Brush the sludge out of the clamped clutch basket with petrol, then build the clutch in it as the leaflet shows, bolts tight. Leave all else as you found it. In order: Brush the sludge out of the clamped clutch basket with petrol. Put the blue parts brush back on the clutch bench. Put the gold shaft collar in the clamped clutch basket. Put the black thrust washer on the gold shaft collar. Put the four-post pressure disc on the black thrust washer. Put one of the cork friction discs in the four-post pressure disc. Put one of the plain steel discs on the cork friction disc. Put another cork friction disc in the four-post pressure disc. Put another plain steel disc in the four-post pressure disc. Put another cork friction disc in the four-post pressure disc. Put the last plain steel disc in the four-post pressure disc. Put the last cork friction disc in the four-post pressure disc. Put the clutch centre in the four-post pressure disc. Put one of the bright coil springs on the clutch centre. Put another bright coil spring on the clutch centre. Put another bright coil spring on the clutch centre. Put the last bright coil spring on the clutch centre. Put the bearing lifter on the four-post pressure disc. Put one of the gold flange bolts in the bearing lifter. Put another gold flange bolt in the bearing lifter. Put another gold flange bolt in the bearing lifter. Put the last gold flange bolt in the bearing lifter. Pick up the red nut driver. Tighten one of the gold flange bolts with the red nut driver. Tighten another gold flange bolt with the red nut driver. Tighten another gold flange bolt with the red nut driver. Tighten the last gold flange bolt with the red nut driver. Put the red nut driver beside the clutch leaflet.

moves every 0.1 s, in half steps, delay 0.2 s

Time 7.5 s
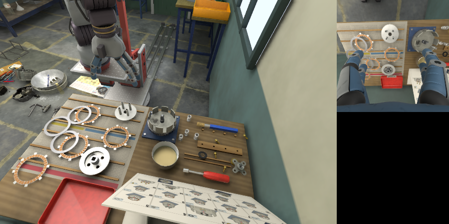C551 R456596365499600500598501483126t518426647i518574647m482574647r482426647e409508442

hold
B500500504
B500500513
B500500526
B500500540
B500500552
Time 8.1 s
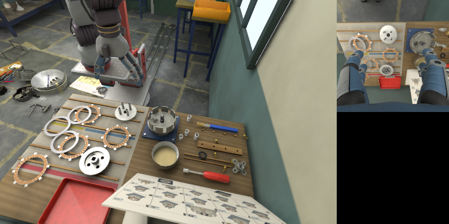C551 R459596366499600500599501484126t518426647i518574647m482574647r482426647e411508442

B500500561
B500500567
B500500572
B500500575
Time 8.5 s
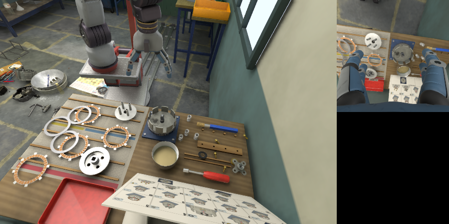C551 R484596375499600500600501499126t518426647i518574647m482574647r482426647e426508444

B500500576
B500500573
B500500567
B500500560
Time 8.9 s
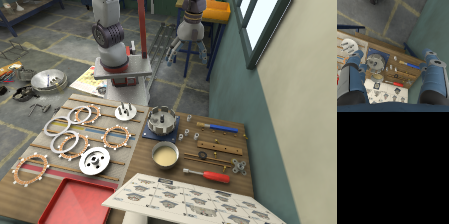C551 R524596400499600500597501524126t518426647i518574647m482574647r482426647e448508451

B500500551
B500500540
B500500527
B500500514
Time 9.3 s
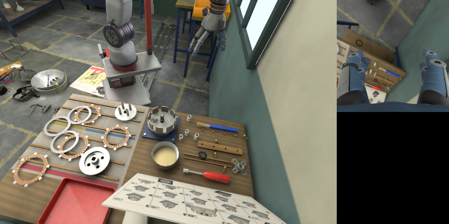C551 R547596423499600500592501540126t518426647i518574647m482574647r482426647e464508460

hold
hold
hold
hold
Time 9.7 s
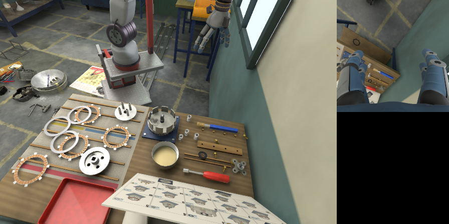C551 R552596428499600500590501544126t518426647i518574647m482574647r482426647e469508463

hold
R500502500
Re504492499
Re506482500
Re509474502
Re511472501
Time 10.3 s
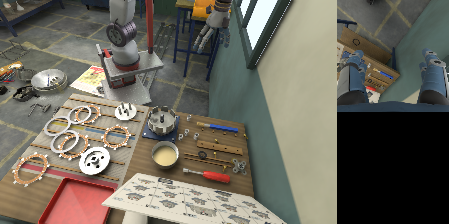C551 R551596428499600500590501543126t518426647i518574647m482574647r482426647e469507463

Re511474501
Re511476501
R500500500e506482500
R500498500e504488501
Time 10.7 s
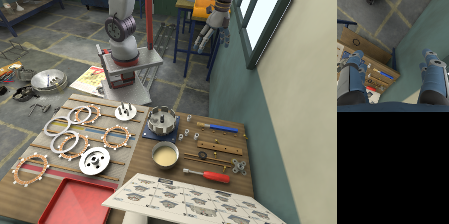C551 R551596428499600500590501544126t518426647i518574647m482574647r482426647e471501463

hold
hold
hold
R501486496500510500500t500503500i500497500m500497500r500503500
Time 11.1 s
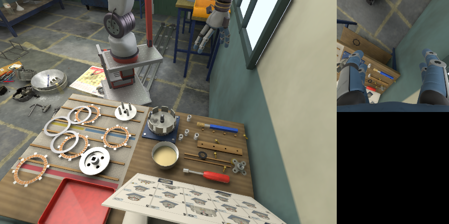C551 R551596428499600500590501544126t518426647i518574647m482574647r482426647e472499464

R503476489500524500500t500506500i500494500m500494500r500506500
R509490468500546500500t500509500i500491500m500491500r500509500
R515512444500564500500t500511500i500490500m500490500r500510500
R519532423500572500500t500509500i500489500m500489500r500511500
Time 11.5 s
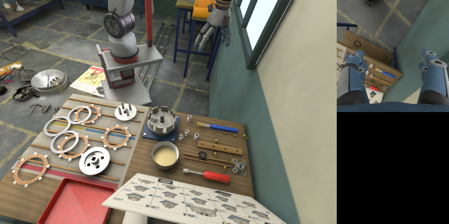C551 R552593427499600500593501536126t518429647i518571647m482571647r482429647e472499463

R523542414500572500500t500507500i500489500m500489500r500511500
R524552412500568500500t500505500i500489500m500489500r500511500
R522554412498564499500t500505500i500489500m500489500r500511500
R523556414498562499500t500506500i500489500m500489500r500511500
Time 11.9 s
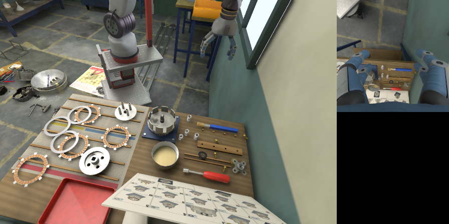C551 R556599412499600500599501486101t518441647i518558647m482558647r482442647e480503455

R523556414499562498500t500507500i500489500m500489500r500511500
R523558414499560498500t500508500i500489500m500489500r500511500
R523560416500558500500t500509500i500489500m500489500r500511500
R522562419500560500500t500509500i500488500m500488500r500512500
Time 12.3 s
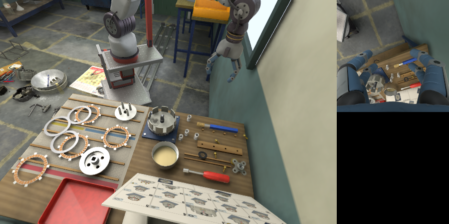C551 R561611393500600500581501441081t518448647i518545647m482545647r482455647e490513443

R522562419498560499500t500509500i500488500m500488500r500512500
R520564419498562499500t500509500i500488500m500488500r500512500
R521566421500564500500t500509500i500494500m500494500r500506500
R518566428500566500500t500510500i500494500m500494500r500506500
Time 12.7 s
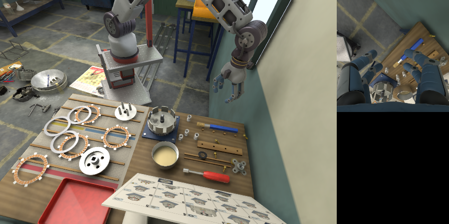C551 R565622377500600501552501415060t518458647i518533647m482533647r482467647e498526429

R517564437498564499500t500511500i500496500m500496500r500504500
R511550459498550499500t500511500
R505534480499534498500t500509498i500486496m500486496r500514496
R502516493499518498500t500502500i500499500m500499500r500501500
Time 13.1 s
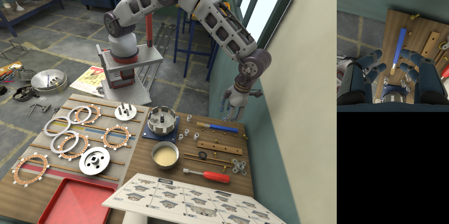C551 R569637361499600501506501400039t518469647i518524647m482524647r482476647e505543418

R501508498500508500500t500503499i500498499m500498499r500502499
R501502502t500500501i500506501m500506501r500494501
hold
hold
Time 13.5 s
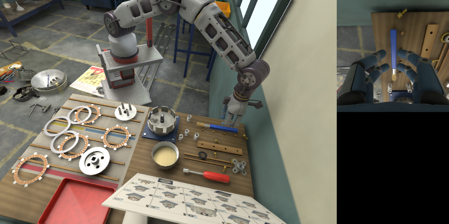C551 R570643356500600500484500401023t518478646i518517646m482517646r482483646e506547416

hold
hold
R501524498
R503548495
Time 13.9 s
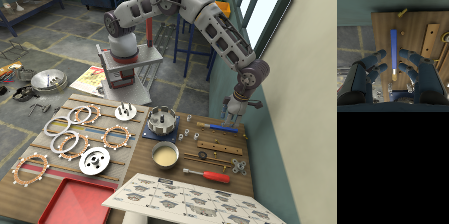C551 R570643357500600500483500401027t518479647i518521646m482521646r482479646e506547416

R502556493
R501546498
R502536499
R502524499
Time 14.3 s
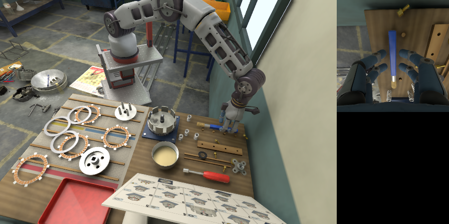C551 R571651356500600500483500401027t518479647i518521646m482521646r482479646e507551414

R500512500
hold
hold
hold
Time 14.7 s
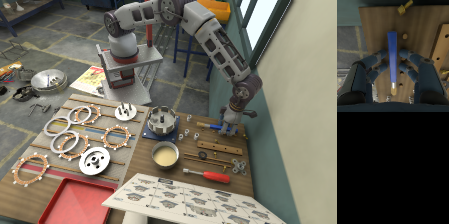C551 R571657356500600500484500401027t518479647i518521646m482522646r482479646e508554413

hold
R500500500t500504499i500497500m500497500r500503500
R500496500t500506499i500496500m500496500r500504500
hold
Rt500504500i500496500m500496500r500504500
Rt500503500i500496500m500496500r500504500
R500498500t500503500i500496500m500496500r500504500
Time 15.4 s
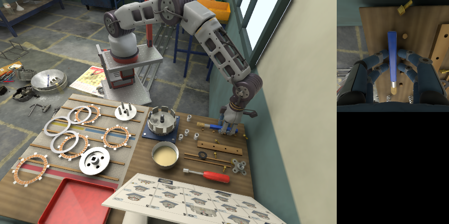C551 R571656356500600500484500401018t518484646i518518646m482518646r482482646e508554413

R500484500t500499500i500501500m500496500r500504500
R500470500t500499500i500499500m500499500r500500501
R500464500t500512495i500481492m500482492r500517492
R500468500t500525487i500465480m500466480r500534480
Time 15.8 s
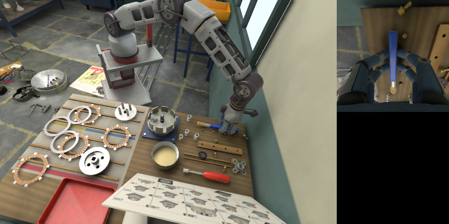C551 R571654356500600500484500401016t518485646i518517647m482516647r482485647e508553413

R500480500t500533480i500456469m500456469r500544468
Rm500458470r500543470
Ri500458471r500542471
Rt500530482
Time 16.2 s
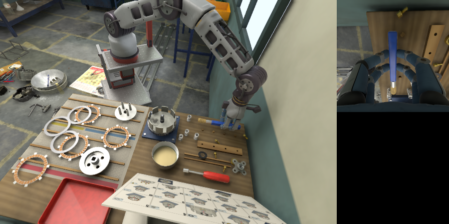C551 R571649356500600500484500401010t518488645i518514645m482513645r482487645e507550414

R498496499499498498500
R490480495499498490500
R480460487500498477500
R457448475500496465500
R437444462498494459500
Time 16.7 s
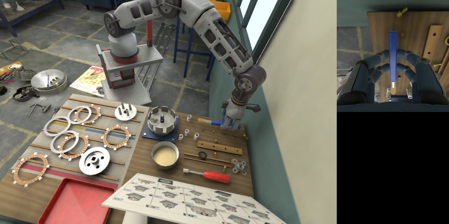C551 R570647355503600500484500401010t518488645i518514645m482513645r482487645e505548415

R426442453498494459500
R423444452498496459500
R421448450499496461500
R419450453499494461500
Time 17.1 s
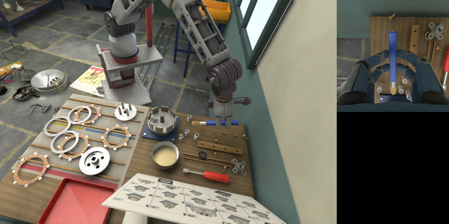C551 R561637350527596499488503401010t518488645i518514645m482513645r482487645e488532414

R419456451497494461500
R419456451497496461500
R421458450497496461500
R418460449496496459500
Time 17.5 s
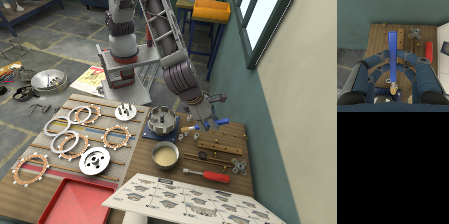C551 R542624338558582500493505400010t518488645i518514645m482513645r482487645e471524410

R416464450496496457500
R416468450495496456500
R418478449494496452500
R424490454495496449500
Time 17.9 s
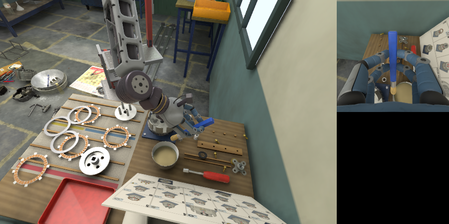C551 R528616329577564500496504400010t518488645i518514645m482513645r482487645e456525404

R451508469497498461500
R480522487497500476500
R495520497499500488500
R498512499
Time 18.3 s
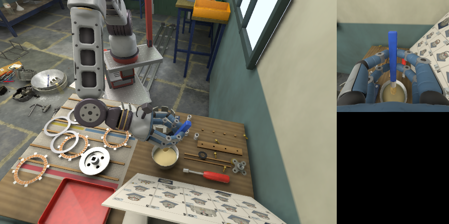C551 R511611318594534500499501400010t518488645i518514645m482513645r482487645e444536393

hold
hold
hold
hold
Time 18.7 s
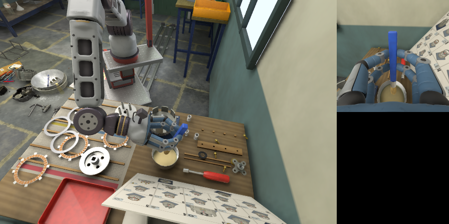C551 R510614317597526499499500400010t518488645i518514645m482513645r482487645e444539391

Rt500530481i500457470m500458471r500541472
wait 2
R499516504
R500534506
R500544506
R500544506
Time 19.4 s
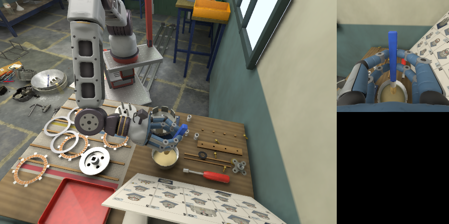C551 R510616318596526499499500400010t518488645i518514645m482513645r482487645e444539391

R502540506
R502532506
R501518504
R499508502
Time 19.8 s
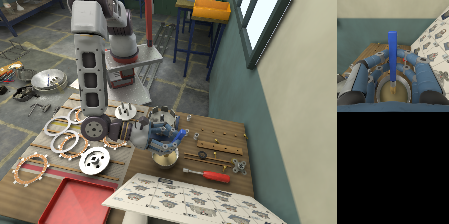C551 R510625319596526499499500400010t518488645i518514645m482513645r482487645e444544388

hold
hold
hold
R500486500
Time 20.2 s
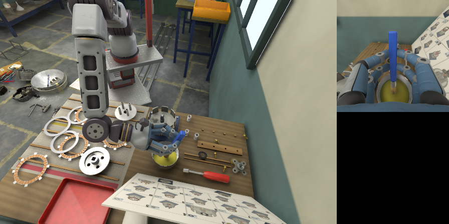C551 R510627320596526499499500400010t518488645i518514645m482513645r482487645e444545387

R500470500
R500462500
R500462500
R500466500
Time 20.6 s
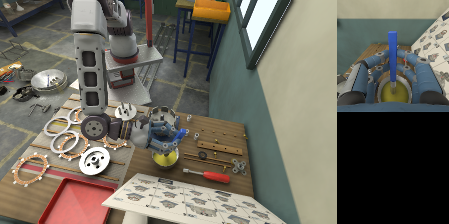C551 R510624320596526499499500400010t518488645i518514645m482513645r482487645e444543388

R500470500
R500482500
hold
hold
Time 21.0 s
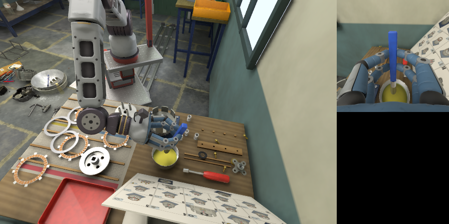C551 R510617320596527499499500400010t518488645i518514645m482513645r482487645e444539391

R495482510499500496500
R487464527500498492500
R473456552500498492500
R466462568502500491500
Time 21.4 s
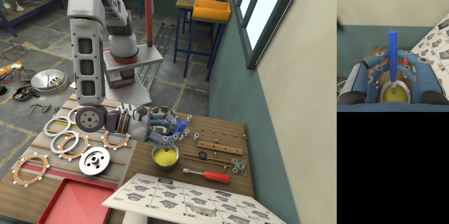C551 R510613321597524499500499400010t518488645i518514645m482513645r482487645e444537392

R459464581501500489500
R458470583501500489500
R457476588499498490500
R457482588499498490500i500457469r500540473
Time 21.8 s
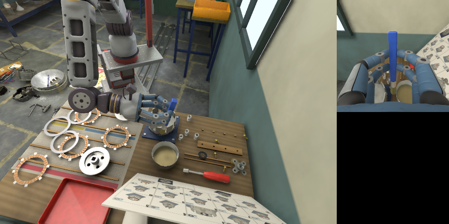C551 R502605337598517499499500400010t518488645i518514645m482513645r482487645e439527400

R456490586501498489500
R459500581501498489500
R471514558500498492500
R485522534500498494500
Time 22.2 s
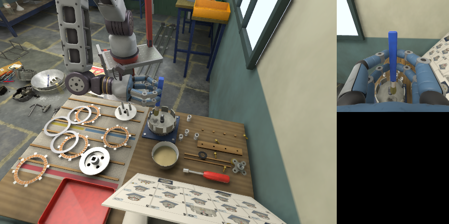C551 R493601355600510499499500400010t518488645i518514645m482513645r482487645e434518408

R494520514501498496500
R497510505
hold
hold
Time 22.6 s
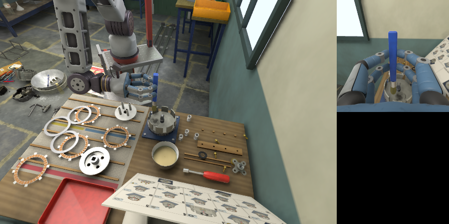C551 R490605362600505500500500400010t518488645i518514645m482513645r482487645e431519408

hold
hold
hold
R501526504
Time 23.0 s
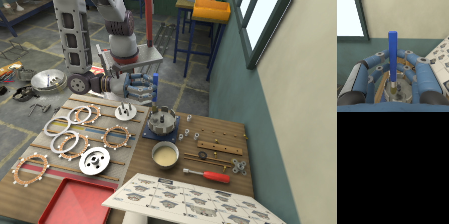C551 R490605362600505500500500400010t518488645i518514645m482513645r482487645e431519408

R504548505
R506552505
R504542505
R501532502
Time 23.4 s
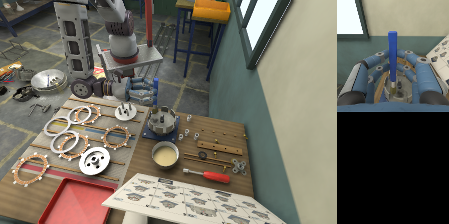C551 R490611363600505500500500400010t518488645i518514645m482513645r482487645e431523404

R500520500
R500512500
hold
hold
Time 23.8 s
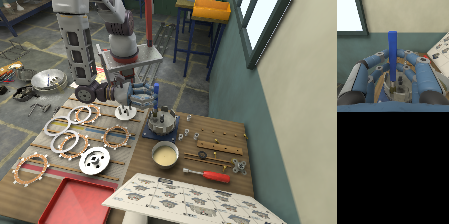C551 R490617363600505500500500400010t519488645i518514645m482513645r482487645e431527400

hold
hold
R492502481
R487500464
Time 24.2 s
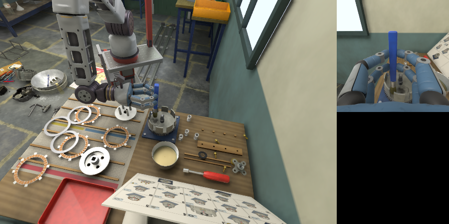C551 R490617363600505500500500400010t519488645i518514645m482513645r482487645e431528400

R493500454
R503500453
R516500456
R524500462
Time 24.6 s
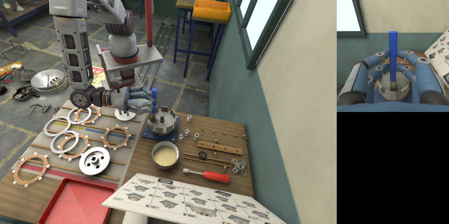C551 R489617356600505500500500400010t519488645i518514645m482513645r482487645e430530398

R522500483
R513500509
R498500528
R486500537
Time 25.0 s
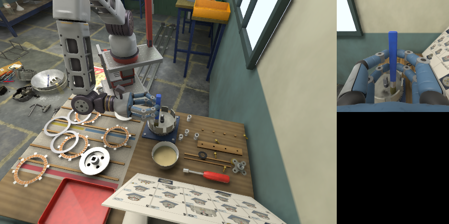C551 R493617350600505500500500400010t519488645i518514645m482513645r482487645e432532396

R488500543
R502500543
R517500528
R525500507
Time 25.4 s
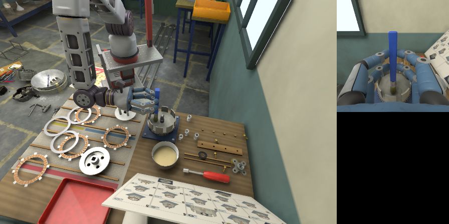C551 R492617357600505500500500400010t519488645i518514645m482513645r482487645e431529398

R516500483
R500500465i500457468r500540474
R498500457
R506500463
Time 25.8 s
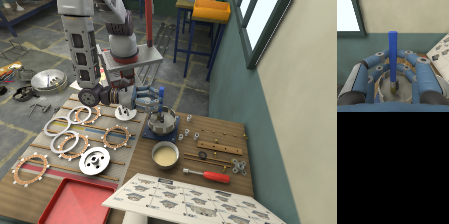C551 R495617358600505500500500400010t519488645i518514645m482513645r482487645e434529399

R497500490
R481500520
R485500540
R496500545
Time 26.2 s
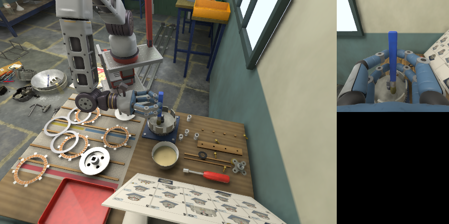C551 R494617354600505500500500400010t519488645i518514645m482513645r482487645e434531397

R496500537
R485500521
R481500491
R484500465
